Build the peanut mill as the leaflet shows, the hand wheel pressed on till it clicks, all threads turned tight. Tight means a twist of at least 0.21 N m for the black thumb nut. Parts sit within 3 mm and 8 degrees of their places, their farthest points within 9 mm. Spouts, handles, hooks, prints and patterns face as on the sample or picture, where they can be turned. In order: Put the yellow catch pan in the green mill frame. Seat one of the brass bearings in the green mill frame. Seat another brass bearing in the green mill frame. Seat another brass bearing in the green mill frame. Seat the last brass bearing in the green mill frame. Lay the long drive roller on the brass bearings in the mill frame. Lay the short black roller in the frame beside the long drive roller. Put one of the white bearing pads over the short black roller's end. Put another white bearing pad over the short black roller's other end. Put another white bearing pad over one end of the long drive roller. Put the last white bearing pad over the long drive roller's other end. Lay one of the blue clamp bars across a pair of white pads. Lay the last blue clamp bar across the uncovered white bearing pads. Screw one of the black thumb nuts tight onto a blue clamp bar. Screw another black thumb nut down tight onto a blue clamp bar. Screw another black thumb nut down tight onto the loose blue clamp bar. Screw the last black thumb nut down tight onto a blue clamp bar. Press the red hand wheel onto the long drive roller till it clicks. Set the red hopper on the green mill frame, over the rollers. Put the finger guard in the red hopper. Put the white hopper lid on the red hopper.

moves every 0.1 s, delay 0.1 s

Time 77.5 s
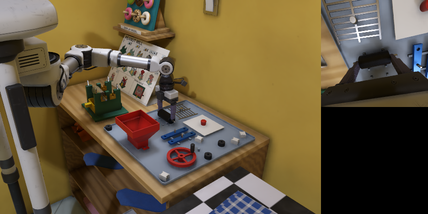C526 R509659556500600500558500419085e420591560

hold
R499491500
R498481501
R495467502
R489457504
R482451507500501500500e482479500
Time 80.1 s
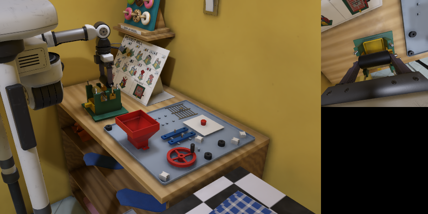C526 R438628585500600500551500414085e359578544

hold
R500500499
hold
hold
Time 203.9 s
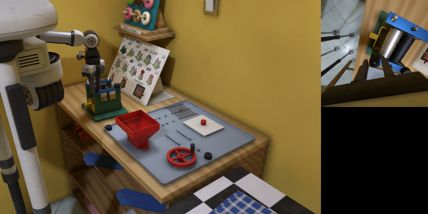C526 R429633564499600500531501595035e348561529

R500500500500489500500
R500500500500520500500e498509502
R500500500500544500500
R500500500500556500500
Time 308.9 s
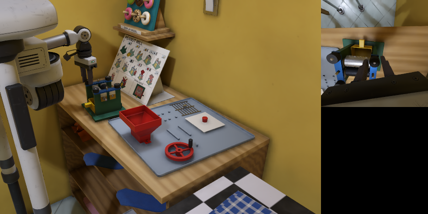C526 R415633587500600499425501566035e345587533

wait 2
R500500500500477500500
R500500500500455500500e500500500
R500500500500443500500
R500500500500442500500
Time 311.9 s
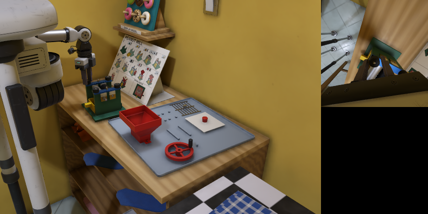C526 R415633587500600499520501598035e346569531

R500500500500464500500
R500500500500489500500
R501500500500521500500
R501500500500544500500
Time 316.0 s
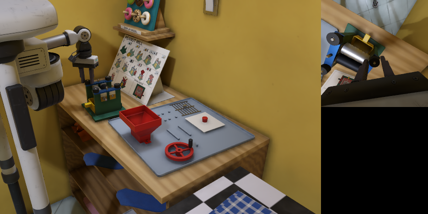C526 R415633587500600500401500513035e345587533

R500500500500444500500
R500500500500444500500
R500500500500444500500e500498500
R500500500500444500500
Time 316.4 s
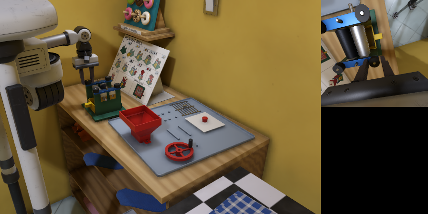C526 R415633587499600500421499439035e345584533

R500500500500445500500
R500500500500445500500
R500500500500444500500
R500500500500444500500
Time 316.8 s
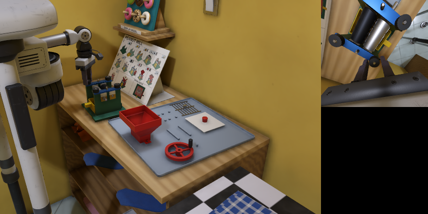C526 R415633587499600500486499401035e345583533

R500500500500444500500
R500500500500444500500
R500500500500444500500
R500500500500445500500e500495499
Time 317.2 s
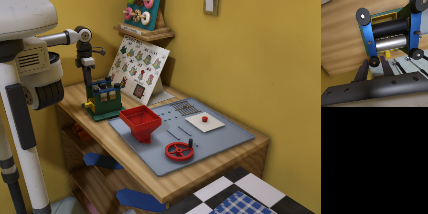C526 R415633587499600499561500421035e345580533

R500500500500445500500
R500500500500444500500
R500499500500444500500
R500499500501444501500e500494499
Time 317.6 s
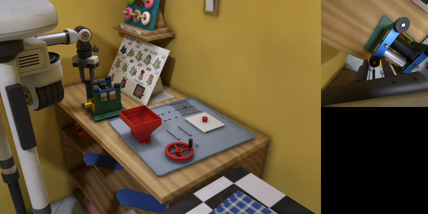C526 R415633587499600499599500487035e345577532

R500500500500444501500
R500501500500445500500
R500500500500445500482
R500500500500444500500
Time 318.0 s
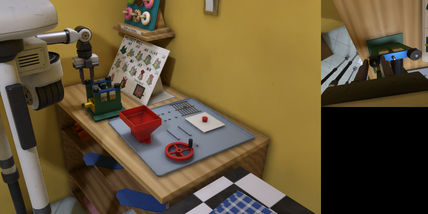C526 R415633587499600499580501561035e346574532

R501500500500448500500
R500500500500466500500
R500499500500490500500
R500499500500520500500
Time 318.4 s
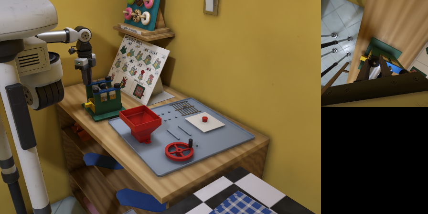C526 R415633587500600499532501595026e346571531

R500500500500543500500
R500500500500555500500
R500500500500558500500
R500500500500558500500e498512501
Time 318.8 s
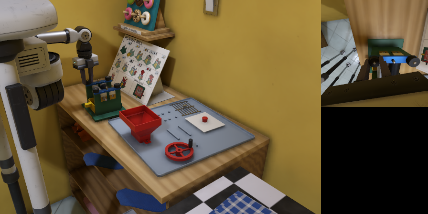C526 R415633587499600499579501561026e346573532

R500500500500557500500
R500500500500557500500
R500500500500558500500
R500500500500558500500
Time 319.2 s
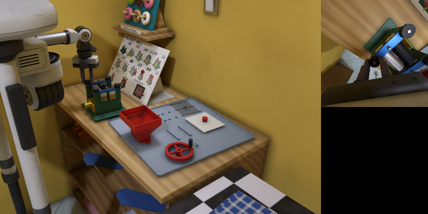C526 R415633587499600499599501484026e345577532

R500500500500558500500
R500500500500558500500
R500500500500557500500e499511501
R500500500499557500500
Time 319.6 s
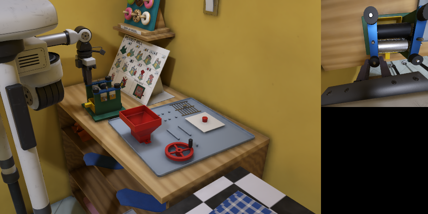C526 R415633587499600500556500417026e345580532

R500500500499558500500
R500500500500558500500
R500500500500558500500
R500500500499557500500
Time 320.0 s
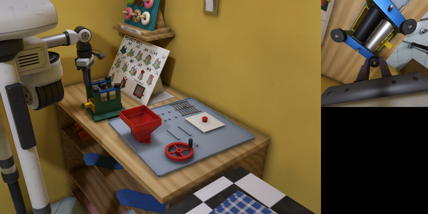C526 R415633587499600500479500402026e345583533

R500500500499557500500
R500500500500558500500
R500500500500554500500
R500500500500536500500
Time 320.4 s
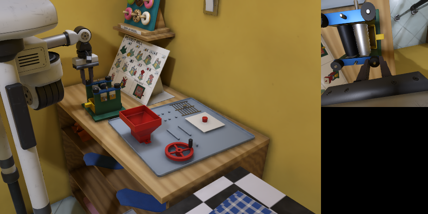C526 R415633587500600500415500447027e345585533

hold
R500500500500503500500
hold
R500500500500503500500
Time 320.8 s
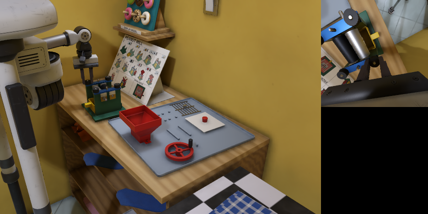C526 R415633587500600500406499467026e345585533

R500500500500515500500
R500500500500525500500e501504501
R500500500500521500500
hold
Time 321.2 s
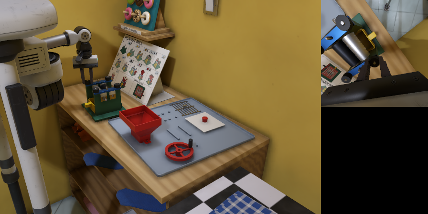C526 R415633587500600500401500488025e345586533

hold
hold
R500500499500502500514
hold
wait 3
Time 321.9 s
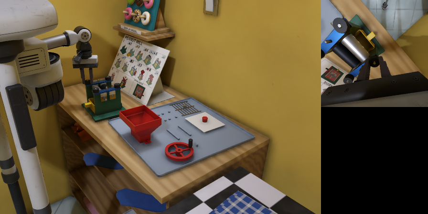C526 R415633587500600500400500492027e345586533

hold
R500495500
R500485500
R507477499500495500500
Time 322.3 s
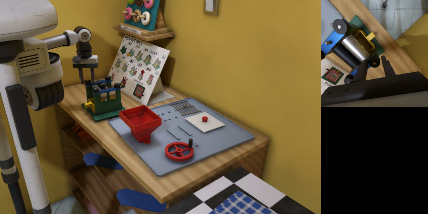C526 R415633587500600500400500493039e345586533

R518473498500488500500
R533477495500479500500e519469513
R544485493500471500500e526467517
R551492492500465500500e531474520
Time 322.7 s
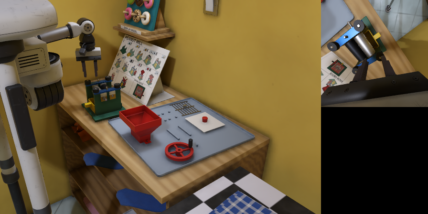C526 R422623586500600500403500477039e349578536

R554496492500464500500
R553499492500463500500
R552503492500462499500
R550509492500462499500
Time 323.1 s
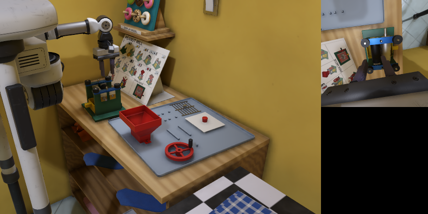C526 R443621583499600500425499433039e363569545

R547515493500462500500e535503518
R543522493500462500481e533509517
R540529493501462500500e531511515
R536534494501462499500
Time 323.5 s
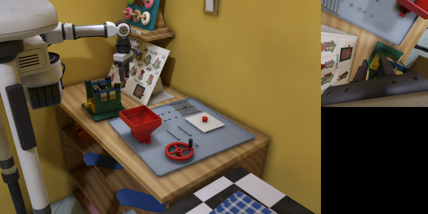C526 R463627580499600499470499405039e378570552

R533540495500462499500
R529543496500464499500
R526543496500466500500
R521536496501472500500
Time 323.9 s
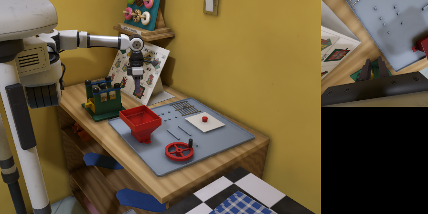C526 R477642578499600499522500402020e390575557

R515525497501479500500
R509514499500488499500
R504505500500495499500
hold
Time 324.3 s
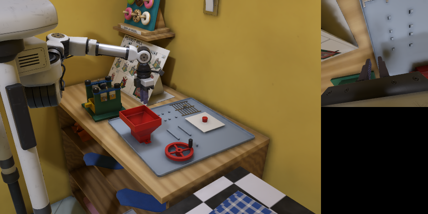C526 R483654576499600500551500414020e397580559

hold
hold
hold
R499509500
R499518501
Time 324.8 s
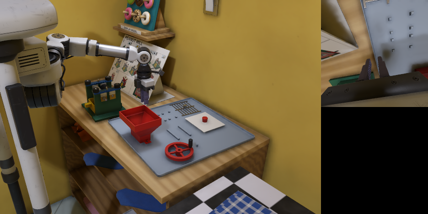C526 R484654577499600500552500415020e397580559

R499524501
R499523501
R499519500
R500513500
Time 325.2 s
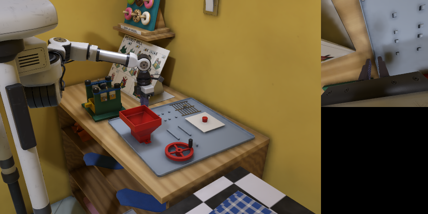C526 R483663577499600500552500414020e397584559

R500506500
hold
R500500500
R500500500500500500494
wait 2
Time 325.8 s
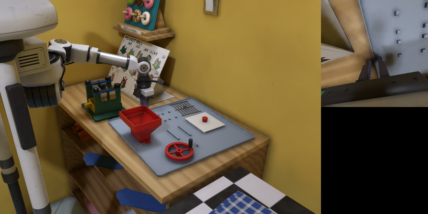C526 R483666577499600500552500414020e398586559

hold
R500500500500500500494
R500500500500500500495
R500500500500500500496
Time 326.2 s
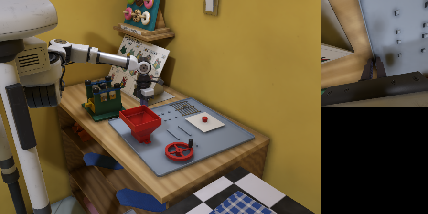C526 R483666577499600500552500414008e398586559

R500500500500500500497
hold
R500500501500500500497
hold
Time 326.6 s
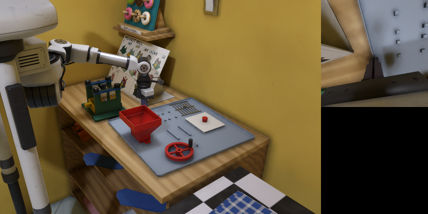C526 R483666576499600500552500414003e398586559

hold
R500500501500500500504
hold
hold
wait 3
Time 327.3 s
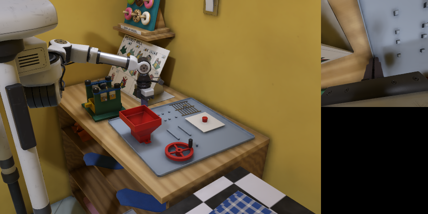C526 R483666576499600500552500414003e398586559

hold
R497500495500499500500
R495500489500498500500
R493500484500497500500
R493500483
R493500483499498500500
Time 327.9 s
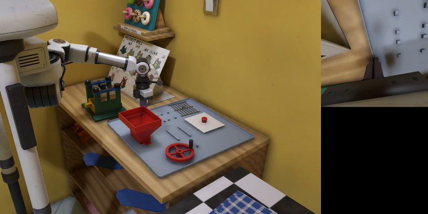C526 R482666573500600500554500416003e396585559

R494500483499498500500
R494500484499498501500
R495500486499499501500
R497500490
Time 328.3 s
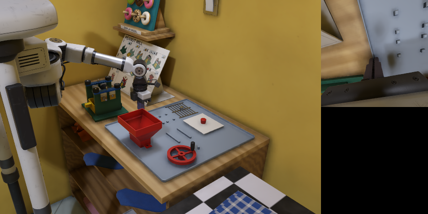C526 R479666568500600500558500418003e393584558

R498500494
hold
hold
R500500497499501500517
hold
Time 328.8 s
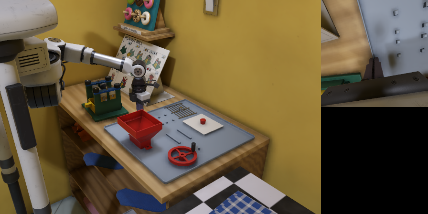C526 R478666566500600500559500419003e392584558

hold
hold
R500498500
R500490500
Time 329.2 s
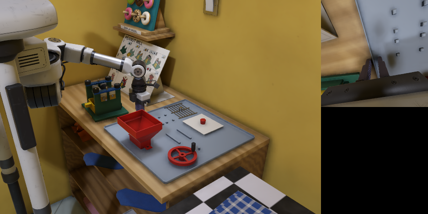C526 R478666565500600499558500419020e392584558

R500480499
R503471492502499500500
R508466484505497499522
R514468471508495497500
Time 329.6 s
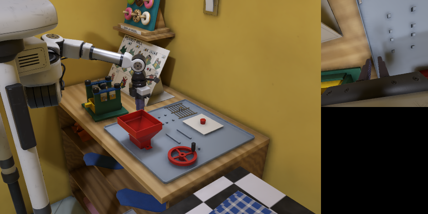C526 R479657563500600501559501419020e391580558

R518472463510493496500e513478498
R520476457511493496500e520479499
R520477456511493495500e525479499
R521477456511492494500e530478498
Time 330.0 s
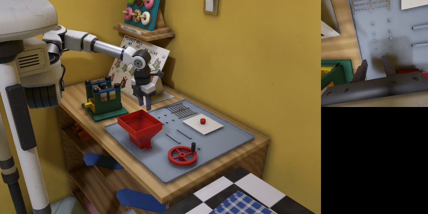C526 R486645548504599516566509426042e396571557

R521478456511492494500e536478497
R521479456511492494500e542489498
R521478456511493494500e547496498
R521478456511493493500e552494494
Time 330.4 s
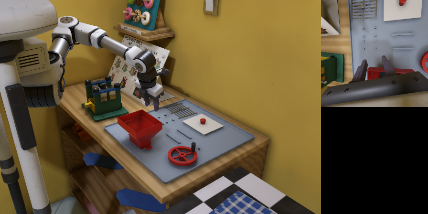C526 R495636530510594533575514435042e411563556

R521479456511493493500
R521484454511492492500
R522491453512492491500
R522501454512492490500
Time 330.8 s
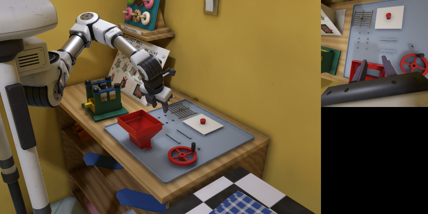C526 R503629512516586549583515446042e433558551

R521511455512492490500
R519521458512493490500
R518529461511494490500e565512451
R517535465510494490500e559520450
